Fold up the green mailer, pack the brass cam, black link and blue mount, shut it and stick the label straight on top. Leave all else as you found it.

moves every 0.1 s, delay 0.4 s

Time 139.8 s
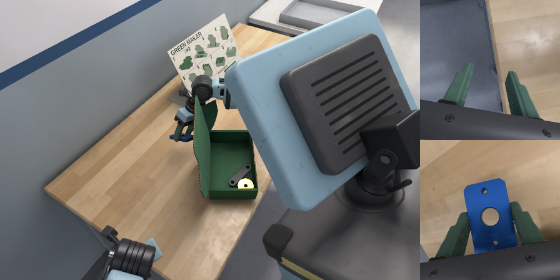C549 R473690420461590482561540568054e570641417 L452686307480594527581500559044e458626216

hold
hold
R500502503 L521500513500495500500
R502503504 L543500525500490500500e481492540
R503504505 L552501530500489500500e479491555
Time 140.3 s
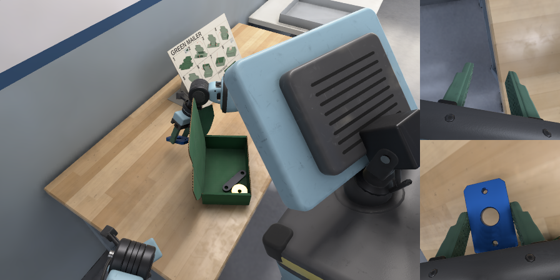C549 R471691420460590484562540568054e568642416 L452686307480594527581500558044e458626216

R503504505 L552500530500489500500e482492566
R502502504 L552500530500489499500e487494574
R503504505 L551501529500489499500e495496580
R503503505 L551501529500489500500e503498583
R503503505 L551500530500489500500e511500582
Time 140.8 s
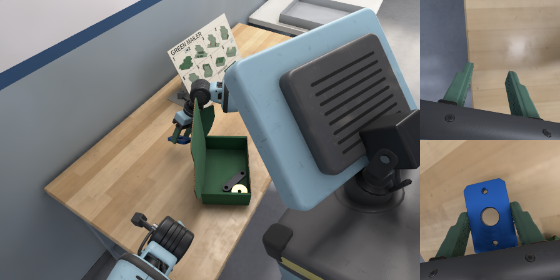C549 R473693422460590484562539568054e570643417 L476686321475594523569501572044e450623239

R502501504 L549500531500488500500e520501579
R503502504 L545500532501486500500e526503572
L535500537501481499500e530504562
L523500542500476499500
L512500546500472500500
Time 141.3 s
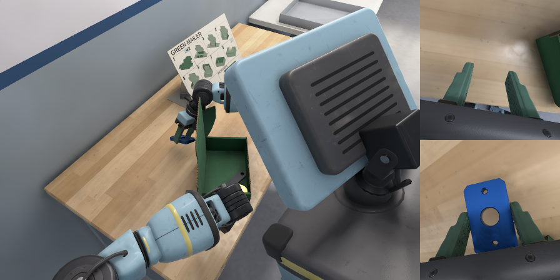C549 R474694423460590485562539568054e571644418 L501686336471594518554501584044e454622284

L506501546501471500500
L502500529501482500500
hold
hold
hold
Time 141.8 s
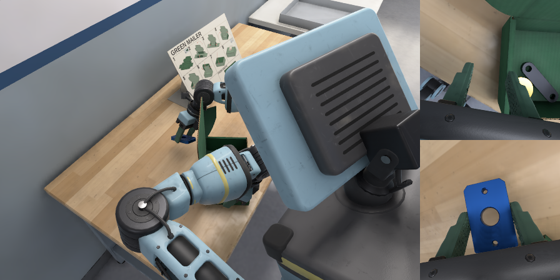C549 R475694424460591486563538568054e572644418 L513687360466594502506500600044e471625312

hold
L500500500500500500500
L499505500
L498514501
L497521501
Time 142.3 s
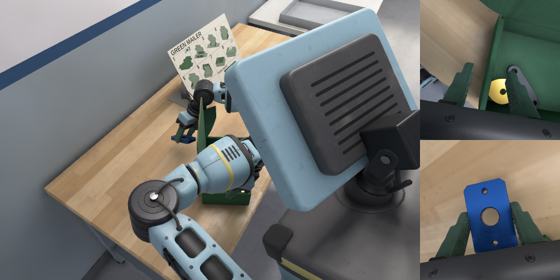C549 R475694424460590486562538568054e572644418 L513686361466594502505500600044e472626313

L497523500e500509500
L497522500
L497522501
L498517500
hold
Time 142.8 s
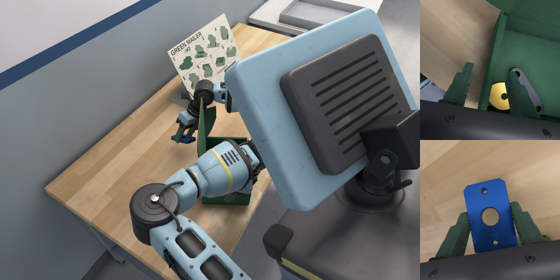C549 R475694424460590486562538568054e572644418 L512696361466594501505500600044e472630313

hold
hold
L499500500500500500460
L499500500500500500460
L500500500500500500460
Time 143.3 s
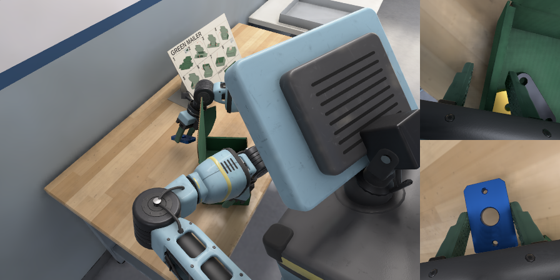C549 R475694424460590486563538568054e572644418 L511701361466594501505500600044e472633313

R500502500500500499500 L500500500500500500471
hold
hold
hold
hold
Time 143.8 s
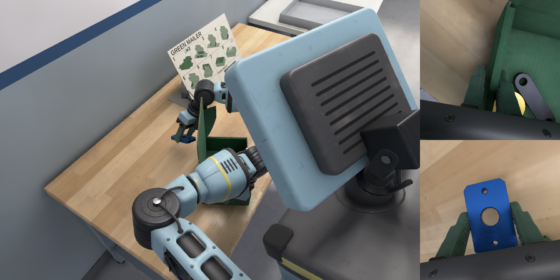C549 R475694424460591487563538568054e573644418 L511701361466594502504500600009e472633313

hold
hold
L498500499500501500500
L495500498500503500500
L491500497500505500500
